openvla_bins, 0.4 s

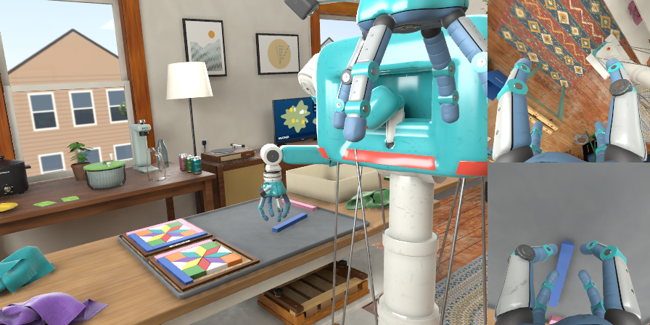R 108 183 1282, 8 98 18, -28 -15 95, 48, tips 0 -30 123, 31 0 123, 0 31 123, -31 0 123. L 142 -38 322, 7 98 17, -59 -10 80, 126, tips 0 73 123, 73 0 123, 0 -73 123, -73 0 123. Base. Camera 479, -7 -98 -18

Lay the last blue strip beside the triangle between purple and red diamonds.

168 126 166 131 164 137 97 128 128 128 128 128 128 128 128 128 128 128 128 128 128 128 128 128 128 255 128 128 128 128 128 128 128 128 128 128 128 128 128 128 128
